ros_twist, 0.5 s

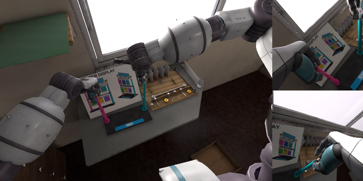R 654 157 332, 0 0 -100, 87 -50 0, 24, tips 22 36 153, 30 80 155, 6 80 154. L 613 428 289, -1 0 -100, -98 21 1, 25, tips 22 -35 153, 30 -80 155, 6 -80 155. Base. Camera 132 279 865, 63 -9 -77, -21 -98 -5

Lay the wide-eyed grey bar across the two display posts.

right_twist: {linear: {x: 0.002, y: -0.083, z: 0.054}, angular: {x: 0.00, y: -0.01, z: 0.46}}
right_gripper: {position: 0.022}
right_thumb: {thumb_x: 0.000, thumb_y: 0.002, thumb_z: 0.000}
right_index: {index_x: 0.000, index_y: -0.002, index_z: 0.000}
right_middle: {middle_x: 0.000, middle_y: -0.002, middle_z: 0.000}
left_twist: {linear: {x: -0.008, y: 0.008, z: 0.124}, angular: {x: 0.00, y: -0.01, z: 0.10}}
left_gripper: {position: 0.025}
left_thumb: {thumb_x: 0.000, thumb_y: 0.000, thumb_z: 0.000}
left_index: {index_x: 0.000, index_y: 0.000, index_z: 0.000}
left_middle: {middle_x: 0.000, middle_y: 0.000, middle_z: 0.000}
cmd_vel: {linear: {x: 0.000, y: 0.000}, angular: {z: 0.000}}
